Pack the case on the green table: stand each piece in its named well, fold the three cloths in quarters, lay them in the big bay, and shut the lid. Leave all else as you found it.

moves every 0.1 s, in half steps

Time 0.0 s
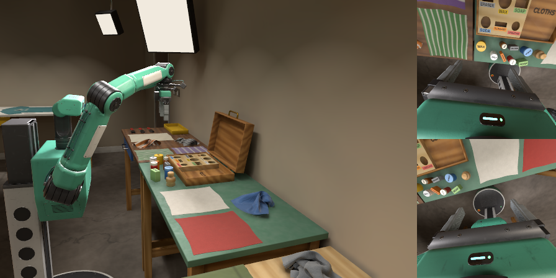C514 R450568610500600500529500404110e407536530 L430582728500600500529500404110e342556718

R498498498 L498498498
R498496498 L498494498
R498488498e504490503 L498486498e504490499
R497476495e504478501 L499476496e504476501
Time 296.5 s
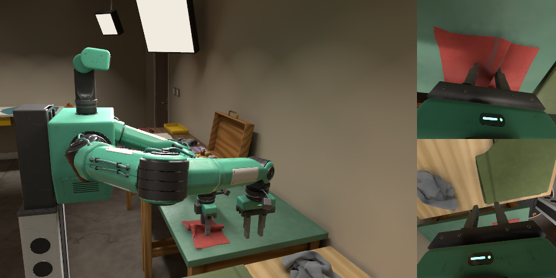C514 R541634468500600501406500467037e479561399 L503665525500600500535500406038e468611611

L498506502500500500492
hold
L498504502
hold
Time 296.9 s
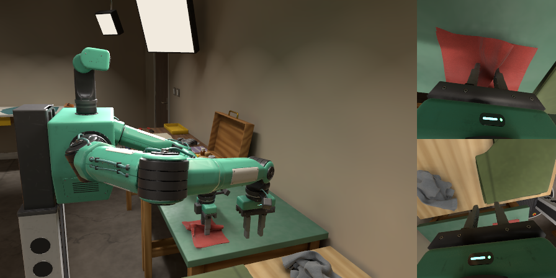C514 R541634468500600501406500467037e479561399 L503665525500600500535500406031e468611611

L498504502500500500492
hold
L498506502
hold
L498504502500500500490
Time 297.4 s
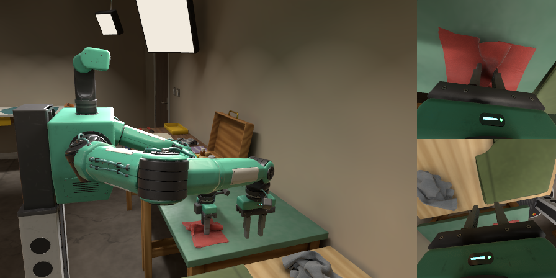C514 R541634468500600501406500467037e479561399 L503665525500600500535500406023e468611611

L498504502500500500490
hold
L497506504
L497506504500500500494
hold
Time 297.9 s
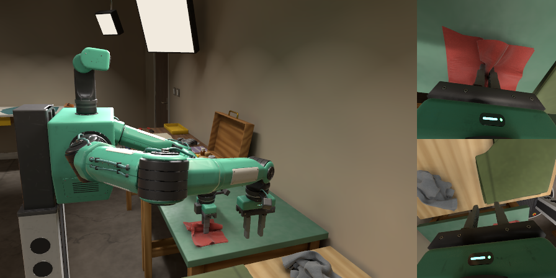C514 R541634468500600501406500467037e479561399 L503665525500600500534500406008e468611611

L500504502
hold
hold
hold
hold
hold
L498506502
hold
hold
L498504502
hold
hold
hold
hold
hold
hold
hold
L500506502
hold
L498504502
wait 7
L498506502
hold
hold
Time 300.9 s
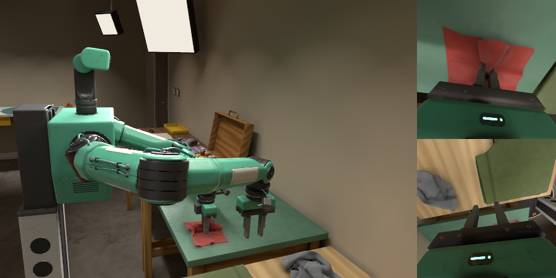C514 R541634468500600501406500467037e479561399 L503665525500600500534500406008e468611611

L500504502
hold
hold
hold
hold
hold
L498506502
hold
L498504502
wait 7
L498506502
hold
L498504502
hold
hold
hold
hold
hold
L498498502
L499496504
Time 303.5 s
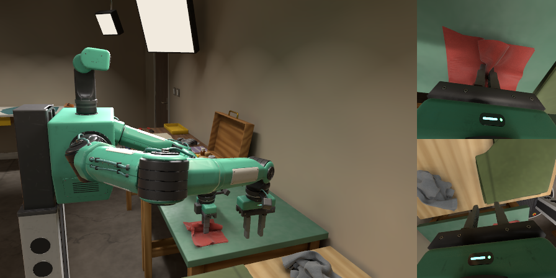C514 R541634468500600501406500467037e479561399 L503665525500600500534500406008e468611611

L499486504500500500495
L497472504
L497460504
L497452504
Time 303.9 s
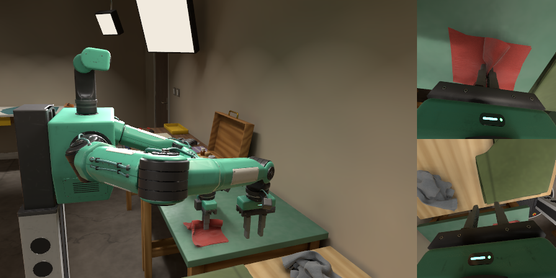C514 R541634468500600501406500467037e479561399 L503660526500600500534500406005e469609612

L499442504
L499434506
L499426506
L498424508e509460506
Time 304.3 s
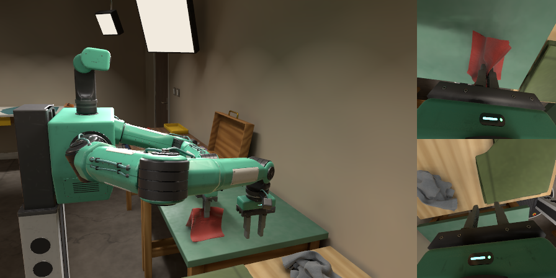C514 R541634468500600501406500467037e479561399 L503646527500600500534500406005e470603613

L496422509e509458506
L496424518500498500500e508454510
L497438536500492500500e504444529
L497452555500486500500e496448548
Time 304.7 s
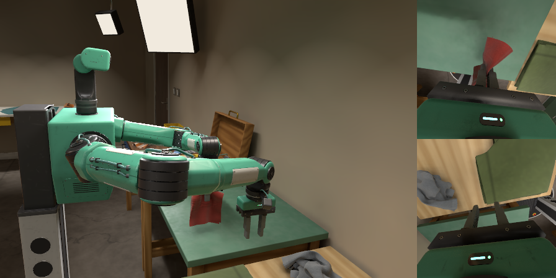C514 R541634468500600501406500467037e479561399 L503631531500600500537500407005e472592617

L496470569500482500500e485474562
L495484576500482500500
L492494578500482500500
L492496578500480500500
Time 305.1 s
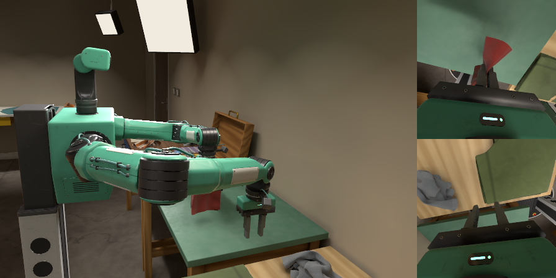C514 R541634468500600500406500467037e479561399 L502627546501600500548500413005e467589631

L492496578500480502500
L494494578500482502500
L494494578500480500500
L492496578502480500500
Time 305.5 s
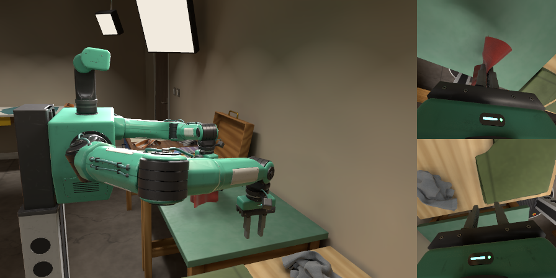C514 R541634468500600501406500467037e479561399 L501626560500600499559499419005e460590644

L492496578502480500500e464494556
L494494578500482500500
L494494578500482500500
L492496578500480500500
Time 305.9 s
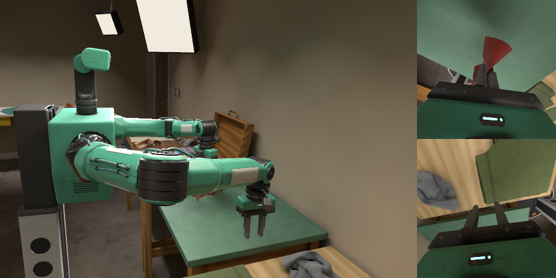C514 R541634468500600501406500467037e478561399 L500625579500600500571500430005e452589657

L492496578500480500500
L492496578500482500500
L494494578502480500500
L494494578502480500500
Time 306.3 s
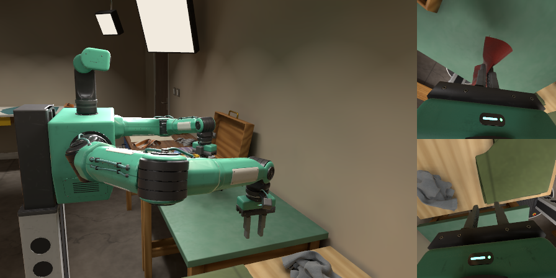C514 R541634468500600501406500467037e478561399 L499625596500600500581500441005e442589667

L492494578500482500500e456492538
L492496580500482500500e454490537
L494494580500480500500
L494496578500480500500
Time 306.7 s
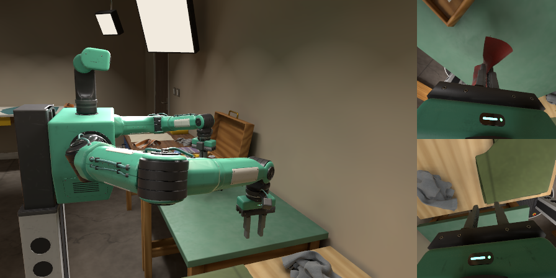C514 R541634468500600501406500467037e478561399 L498624610500600500587500451005e431588675

L493496576500480500500
L493494576502480498500
L492494578502480498500
L494494580500480500500
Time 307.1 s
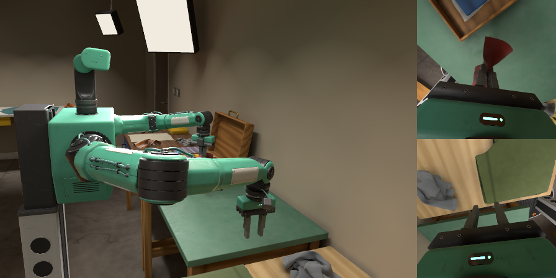C514 R541634468500600501406500467037e479561399 L497623629500600500594500466005e421587681

L496496579500482500500
L499498575500482500500
L505500577500480500500e473492513
L511500576500478500500
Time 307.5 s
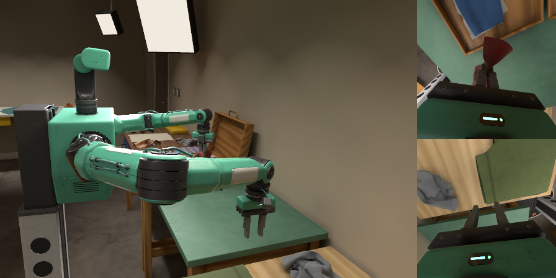C514 R541634468500600500406500467037e479561399 L497623645500600500598500480005e414586684

L518502573502476500500
L524504572502474498500
L531506570502474498500
L533508566500474500500
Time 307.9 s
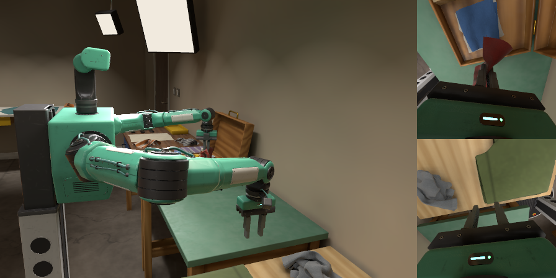C514 R541634468500600500406500467037e479561399 L501624659500600500600500496005e413586685

L538510563500472500500
L543510562502472498500
L543510560502474498500
L539510557502476498500
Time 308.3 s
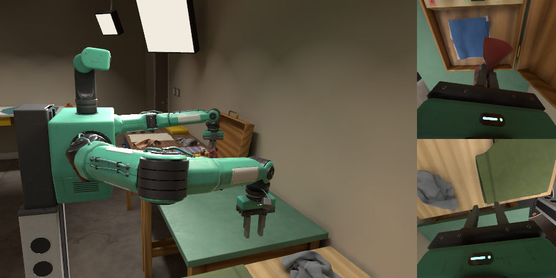C514 R541634468500600500406500467037e479561399 L510626673500600500599500515005e419586682

L534508552500478498500e536492483
L530506545500480498500
L523504537502484500500
L519504526502488500500
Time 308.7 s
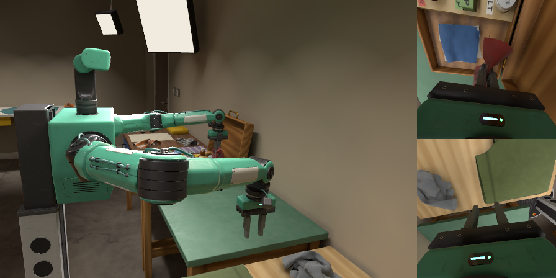C514 R541634468500600500406500467037e478561399 L518629685500600500595500532005e426585679

L511500517500492498500
L506500509500494498500
L501498506
hold
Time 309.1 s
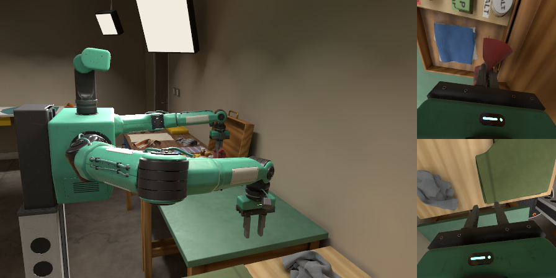C514 R541634468500600500406500467037e478561399 L520629688500600500593500536005e428585677

hold
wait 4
L498504500500500498500
L498510500501500496500
L498518500502500492500
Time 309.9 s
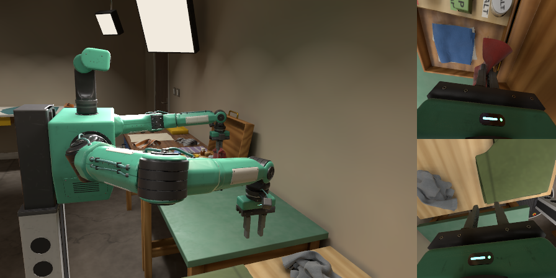C514 R541634468500600500406500467037e478561399 L520630688502600501593498536005e427586678

L500524500504500491500
L500526500504500491500
L498524500504500491500
L491520496502500490500
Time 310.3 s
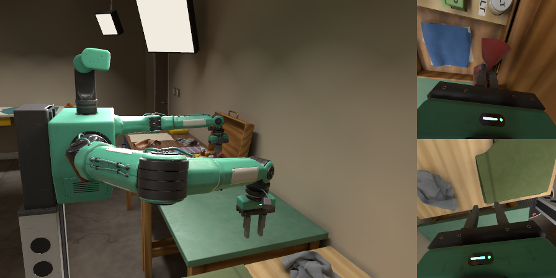C514 R541634468500600500406500467037e478561399 L521636688508600503593491536005e423589680

L483516492502500492500
L477508493501500494500
L473506490
L473502490
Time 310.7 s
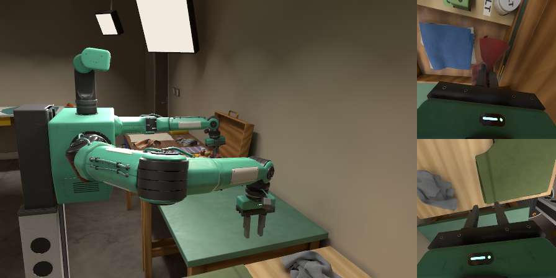C514 R541634468500600500406500467037e478561399 L517639686513599504593487535005e416591683

L474502489500498498500
L473502490
L473502490500500498500
L473502490501500496500
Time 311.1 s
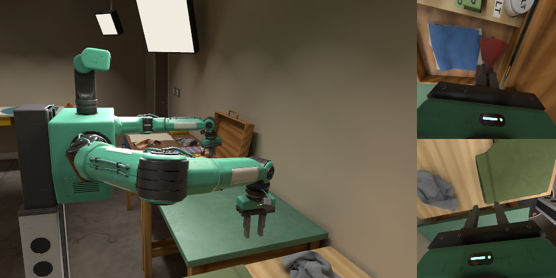C514 R541634468500600500406500467037e478561399 L511639684514599505592485536005e411592685

L473502490501500496500e476496509
L473504490501500496500
L477502491
L481504494500500498500
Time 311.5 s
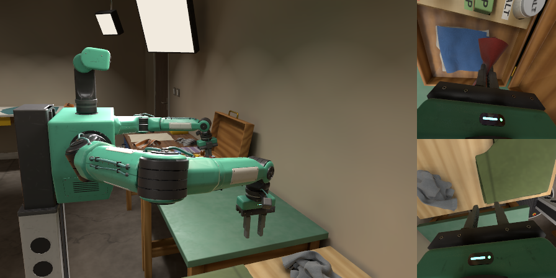C514 R541634468500600500406500467037e479561399 L507640682516599506592483535005e405591687

L489500496
hold
hold
hold
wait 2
